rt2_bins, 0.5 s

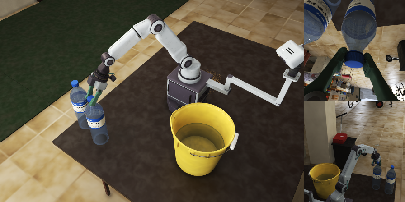R 494 -237 1070, 45 -21 -87, 43 90 0, 30. Camera 1017 493 1964, -55 -41 -73, -59 81 -1

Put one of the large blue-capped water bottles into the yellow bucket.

0 128 127 149 128 128 128 216
